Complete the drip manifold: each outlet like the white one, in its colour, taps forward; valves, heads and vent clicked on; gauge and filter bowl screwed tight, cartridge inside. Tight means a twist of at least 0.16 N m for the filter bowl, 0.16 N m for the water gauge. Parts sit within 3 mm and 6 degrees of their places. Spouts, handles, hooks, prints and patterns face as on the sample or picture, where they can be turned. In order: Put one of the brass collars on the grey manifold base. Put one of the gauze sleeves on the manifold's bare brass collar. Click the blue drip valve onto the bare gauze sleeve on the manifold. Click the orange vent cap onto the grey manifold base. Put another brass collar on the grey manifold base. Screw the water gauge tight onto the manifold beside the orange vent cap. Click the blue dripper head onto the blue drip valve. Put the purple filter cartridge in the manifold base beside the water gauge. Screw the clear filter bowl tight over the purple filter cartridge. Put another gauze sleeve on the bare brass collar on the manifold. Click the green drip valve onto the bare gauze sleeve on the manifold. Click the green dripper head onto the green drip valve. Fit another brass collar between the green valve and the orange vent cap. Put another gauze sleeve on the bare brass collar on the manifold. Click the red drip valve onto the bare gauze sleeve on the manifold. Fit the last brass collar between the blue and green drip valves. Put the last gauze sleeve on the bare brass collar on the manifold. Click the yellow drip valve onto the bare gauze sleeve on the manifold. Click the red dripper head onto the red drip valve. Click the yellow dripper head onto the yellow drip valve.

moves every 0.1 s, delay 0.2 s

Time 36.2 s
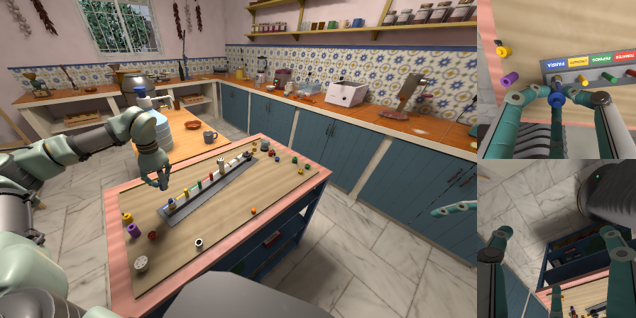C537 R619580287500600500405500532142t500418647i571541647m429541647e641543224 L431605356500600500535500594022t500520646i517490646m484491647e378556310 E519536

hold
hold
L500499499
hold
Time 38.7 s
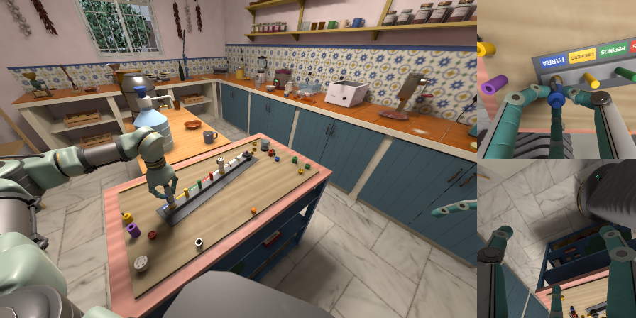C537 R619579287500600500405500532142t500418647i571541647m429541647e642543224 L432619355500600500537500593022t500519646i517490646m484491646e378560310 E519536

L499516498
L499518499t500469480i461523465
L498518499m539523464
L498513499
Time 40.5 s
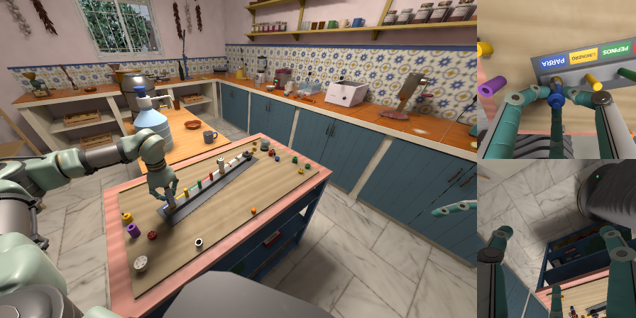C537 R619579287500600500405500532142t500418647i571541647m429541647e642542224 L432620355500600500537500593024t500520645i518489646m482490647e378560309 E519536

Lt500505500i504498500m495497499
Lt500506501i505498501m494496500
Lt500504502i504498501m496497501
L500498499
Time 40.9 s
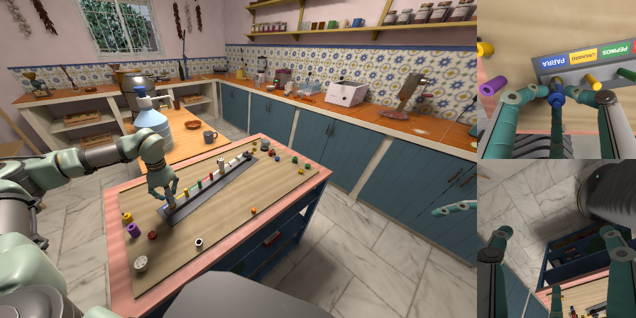C537 R619579287500600500405500532142t500418647i571541647m429541647e642542224 L432620355500600500537500593033t500525645i521487646m478488646e378560309 E519536

hold
L500492499
L500484498
L507474499t500497499i496502499m505503499
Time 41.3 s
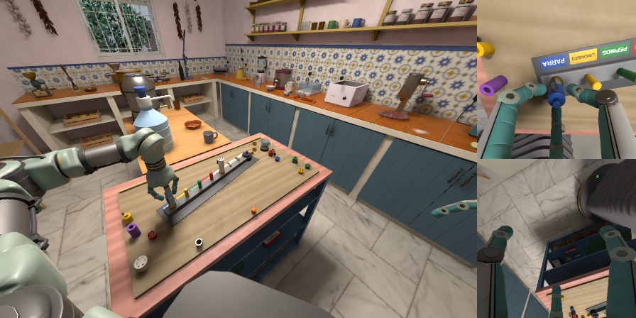C537 R619579287500600500405500532142t500418647i571541647m429541647e642543224 L432619355500600500537500593038t500527647i523486647m476486647e378560309 E519536

L519466499t500486495i482510492m518511492
L535469499t500496499i495503498m505503498
L550480499t500486494i483510491m517510491
L560495499t500505503i507496504m493496504
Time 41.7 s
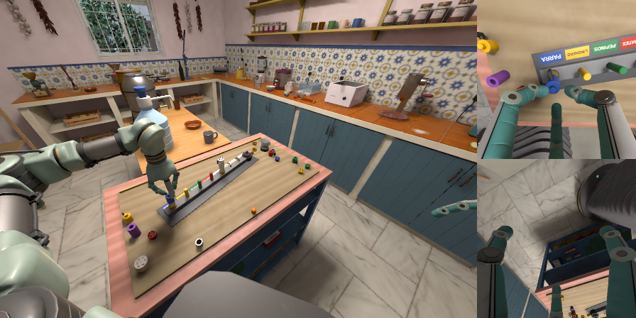C537 R619579287500600500405500532142t500418647i571541647m429541647e642543224 L438610355500600500537499593016t500518644i513492643m487493643e381557313 E519536

L564505500
L565511499
L564513499
L564513499
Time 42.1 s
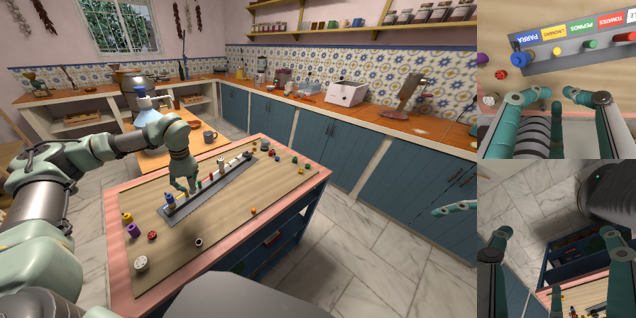C537 R619580287500600500405500532142t500418647i571541647m429541647e641542224 L459610355500600500537500593026t500522646i518489646m482490646e396558326 E519536

L563513499
L564513499
L563514499
L563514499
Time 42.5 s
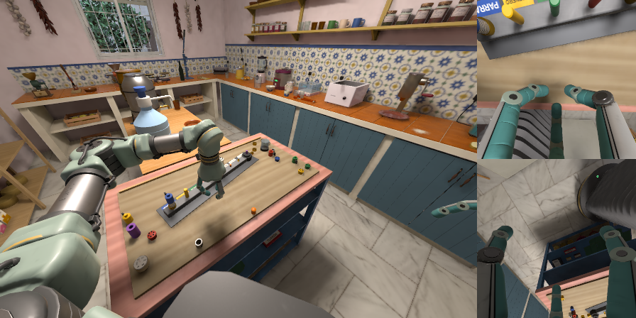C537 R619580287500600500405500532142t500418647i571541647m429541647e641542224 L482615355500600500537500593029t500523647i520488646m481489647e415562336 E519536

L563514499
L558515499
L549515499
L534517497
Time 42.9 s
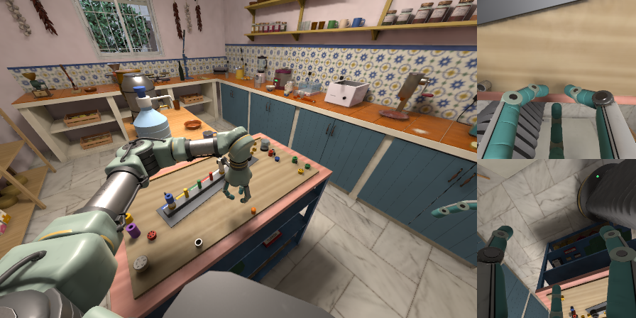C537 R619580287500600500405500532142t500418647i571541647m429541647e641542224 L505621355500600500537500593029t500523647i520488646m481489647e436566341 E519536

L520519495
L508517494
L502510496
hold
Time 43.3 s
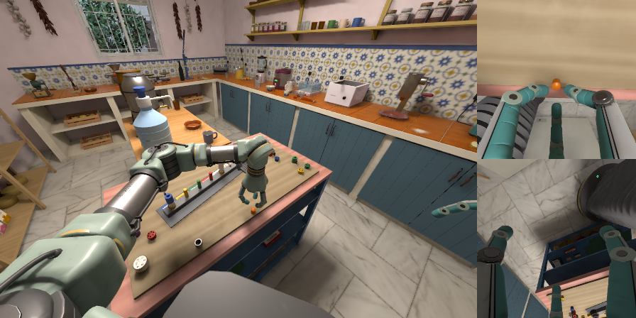C537 R619580287500600500405500532142t500418647i571541647m429541647e641542224 L514627354500600500537500593029t500523647i520488646m481489647e445570342 E519536

hold
hold
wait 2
L498499499
L497499499
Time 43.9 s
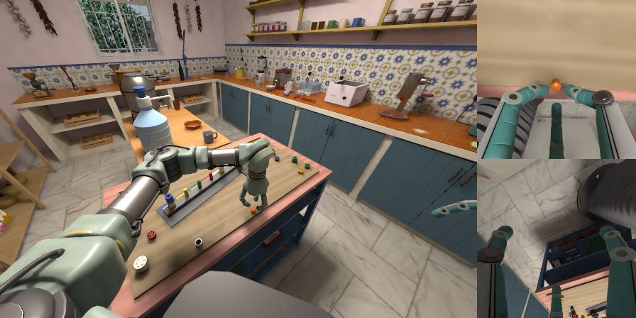C537 R619580287500600500405500532142t500418647i571541647m429541647e641542224 L515628353500600500537500593029t500523647i520488646m481489647e445571342 E519536

hold
hold
hold
L499506499
L498513498
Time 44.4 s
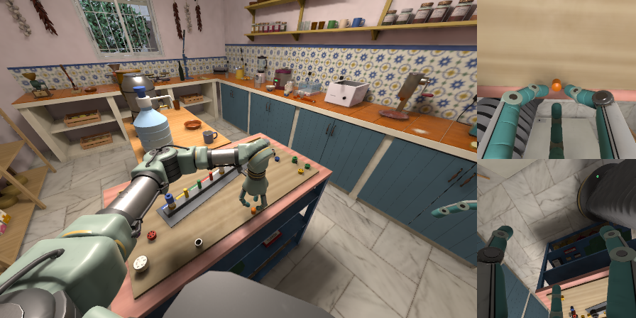C537 R619580287500600500405500532142t500418647i571541647m429541647e641542224 L514628353500600500537500593029t500523647i520488646m481489647e445571342 E519536

L498520498
L499521499t500495500i497502500m504502500
L499518499i496502500
L499513499t500494500i496503500m505503500
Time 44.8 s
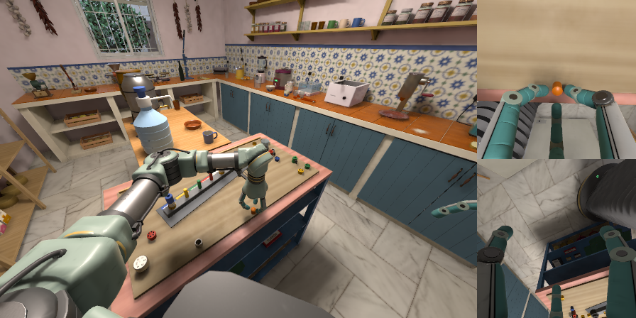C537 R619580287500600500405500532142t500418647i571541647m429541647e641542224 L514634353500600500537500593028t500522647i519489646m481489647e444575341 E519536

Lt500494500i496503500m505503500
L499502499t500495500i496503500m505503500
Lt500494500i496502500m505503500
Lt500497498i497502498m504502498
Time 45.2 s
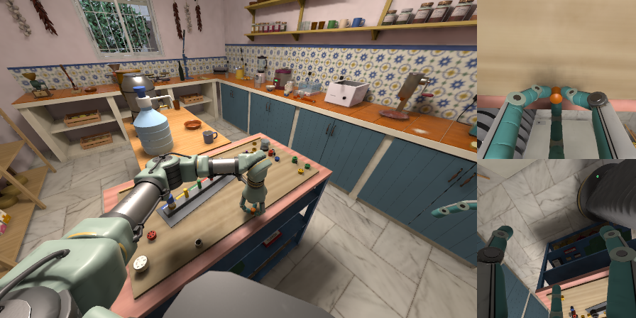C537 R619580287500600500405500532142t500418647i571541647m429541647e641542224 L514638353500600500537500593017t500516647i515491647m486492647e445577340 E519536

Lt500494496i492504495m508505495
L499499499t500491494i488507493m512507492
L499491499i489506494e502499500
L499480499t500492496m511506494
L499466499
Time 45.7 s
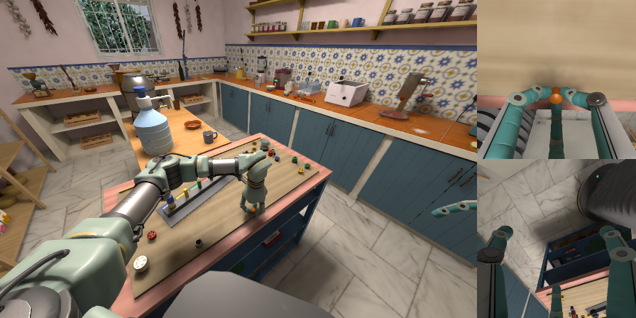C537 R619580287500600500405500532142t500418647i571541647m429541647e641542224 L514638353500600500537500593015t500515646i514492646m487493646e445577340 E519536

L498457499
L499449500
L499446500
L499446500
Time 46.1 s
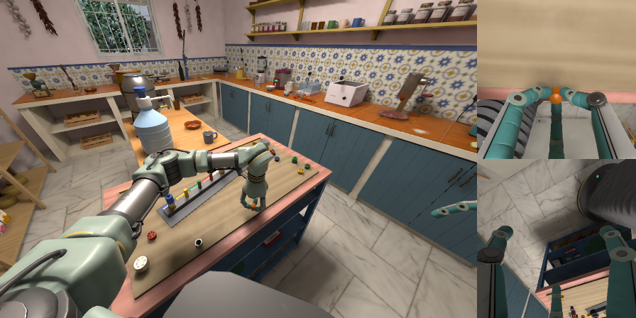C537 R619580287500600500405500532142t500418647i571541647m429541647e641543224 L514627353500600500537500593015t500515646i514492646m487492646e444570342 E519536

L498450499
L498459499
L499470499
L499483499
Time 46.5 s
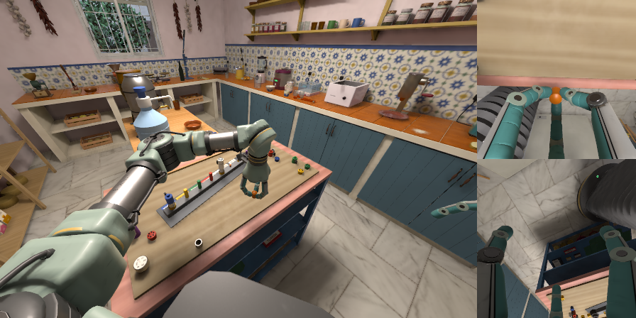C537 R619580287500600500405500532142t500418647i571541647m429541647e641543224 L514609353500600500537499593015t500515646i514492646m487492646e445557343 E519536

L499492499
hold
hold
hold
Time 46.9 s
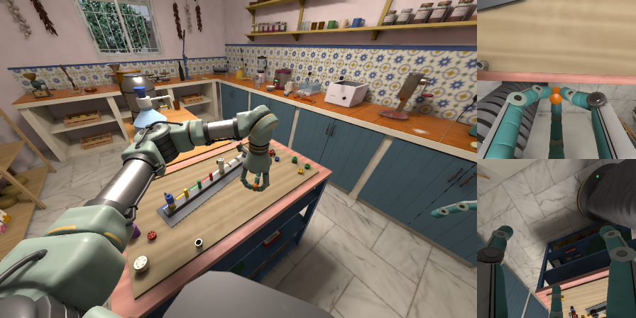C537 R619580287500600500405500532142t500418647i571541647m429541647e641543224 L514603353500600500537500593015t500515646i514492646m487492646e445554343 E519536

B503497501
B508493502
B515488503
B521482504
B527477506
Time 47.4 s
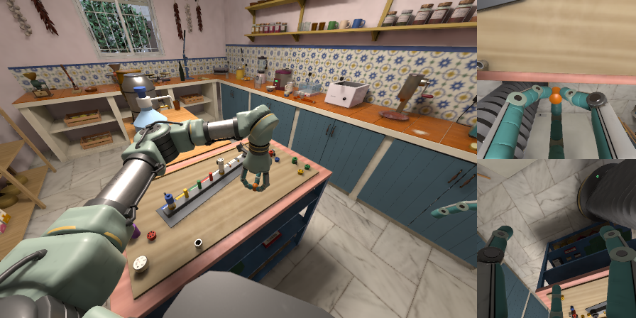C537 R619579287500600500405500532142t500418647i571541647m429541647e643543226 L515603353501600500537499593015t500515646i514492646m487492646e447555344 E519536

B533473508
B538469508
B542465509
B545462510
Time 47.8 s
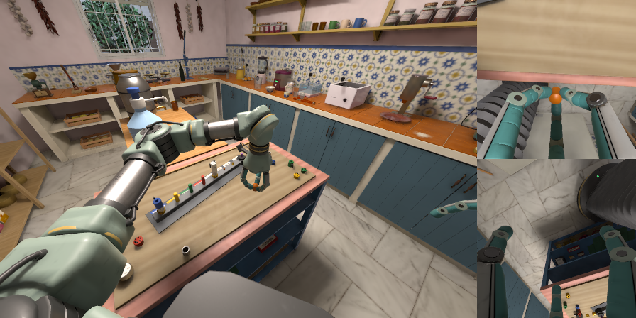C537 R619580288500600500405500532142t500418647i571541647m429541647e644543227 L515603353500600500537500593015t500515646i514492646m487492646e448555345 E519536

B549459511
B552456512
B555455512
B556454512
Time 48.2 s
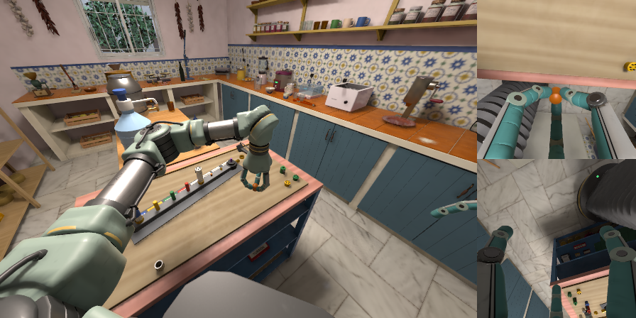C537 R619580287500600500405500532142t500418647i571541647m429541647e645543227 L515603353500600500537500593015t500515646i514492646m487492646e448555345 E519536

B557453512
B557453513
B556454513
B554455512
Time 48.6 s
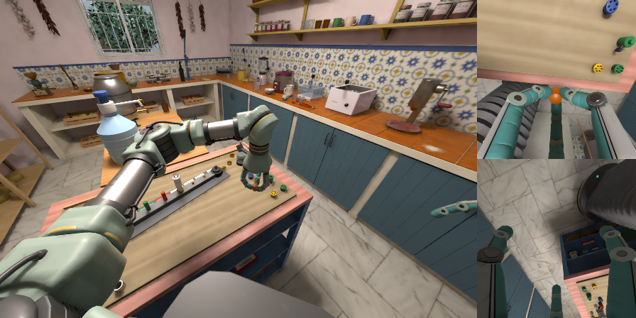C537 R619580287500600500405500532142t500418647i571541647m429541647e644543227 L514603353500600500537500593015t500515646i514492646m487492646e448554345 E519536

B552456511
B550459511
B546462510
Lt500493497i489507494 B542465509
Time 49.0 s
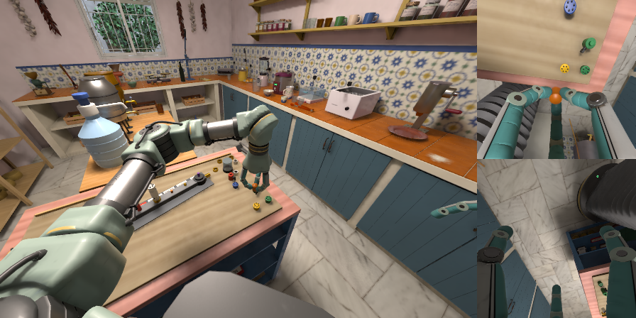C537 R618580287500600500405500532142t500418647i571541647m429541647e643543226 L514603353500600500537500593015t500515646i514492646m487492646e447554344 E519536

B537468508
B533473508
B527477506
B521482505
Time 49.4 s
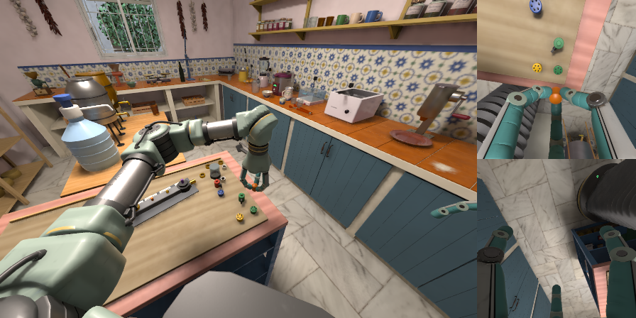C537 R618580287500600500405500532142t500418647i571541647m429541647e642542225 L514603353500600500537500593015t500515646i515492646m487493646e445554343 E519536

B515487504
B509493502
B504497500
hold
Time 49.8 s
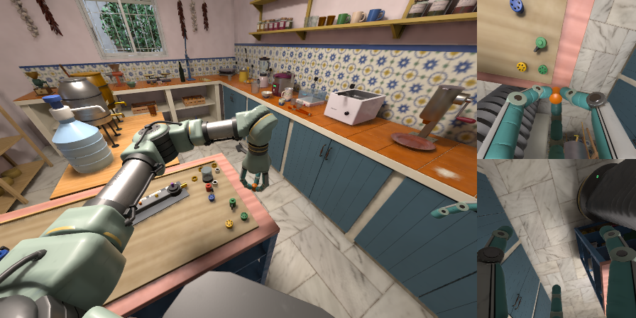C537 R618580287500600500405500532142t500418647i571541647m429541647e640542224 L513603352500600500537500593015t500515646i515492646m487493646e444554342 E519536

hold
hold
hold
hold
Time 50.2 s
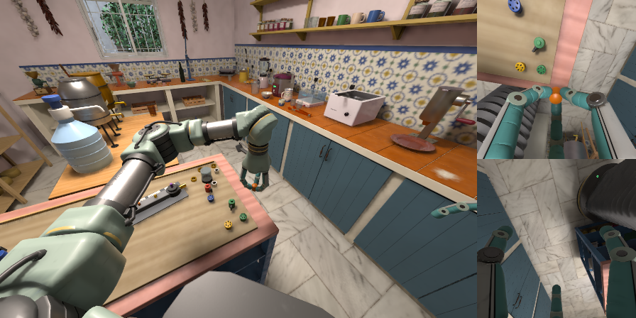C537 R619580287500600500405500532142t500418647i571541647m429541647e641543224 L514603353500600500537500593015t500515646i515492646m487493646e445554343 E519536

hold
hold
hold
E504501
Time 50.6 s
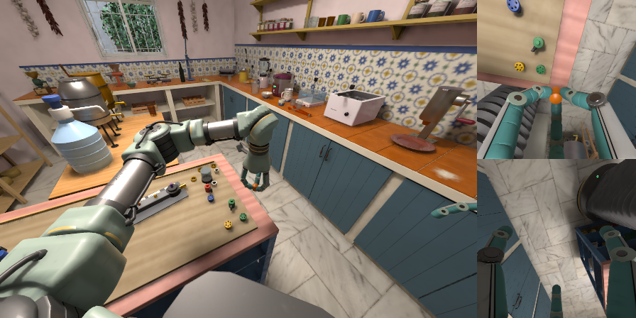C537 R619580287500600500405500532142t500418647i571541647m429541647e641543224 L514603353500600500537500593015t500515646i515492646m487493646e445554343 E519536

E523507
E555515
E589525
E615532
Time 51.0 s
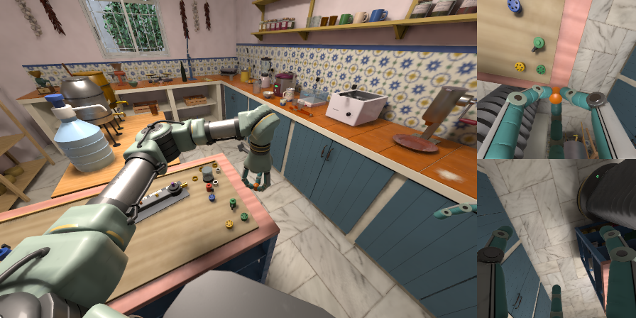C538 R621580282500600500407500536142t500418647i571541647m429541647e641542218 L520603352500600500541500591015t500515646i515492646m487493646e450554345 E521537

E624535
E614532
E586524
hold
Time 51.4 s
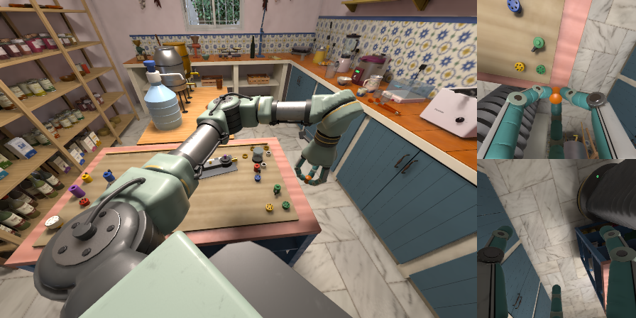C545 R631577223500600500433500574142t500418647i571541647m429541647e620540157 L572600331500600500577500563015t500515646i515492646m487493646e506552356 E548544

R499499500
hold
hold
hold
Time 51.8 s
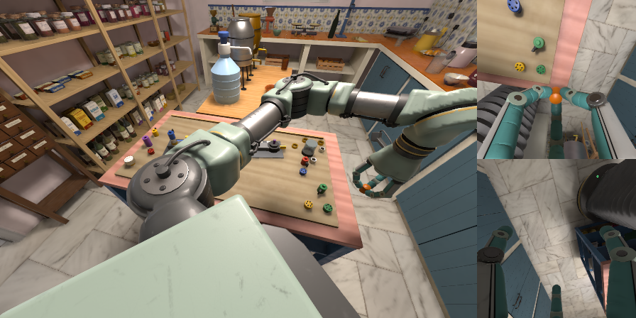C549 R626576194500600500451500587142t500418647i571541647m429541647e600539132 L593599313500600500590500544015t500515646i515492646m487493646e534551352 E561548

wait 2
L491500507
L483501516
L471503528
L462503537
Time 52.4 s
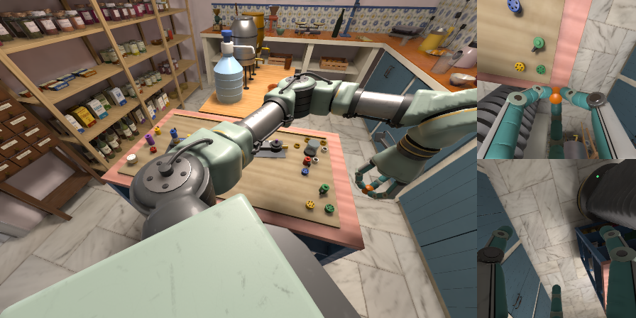C549 R626576194500600500452500588142t500418647i571541647m429541647e599539132 L592599314500600500590500544015t500515646i515492646m487493646e533551354 E561548

L455504544
L452505547
L452505547
L452505547
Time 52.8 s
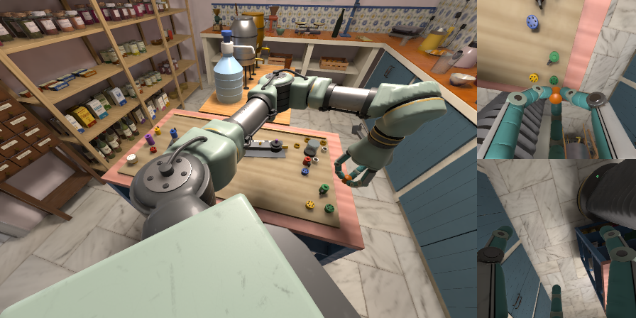C549 R626576194500600500452500588142t500418647i571541647m429541647e600539132 L579601327500600500590500544015t500515646i515492646m487493646e516552364 E561548

L451505547
L451505547
L451505547
L452505547
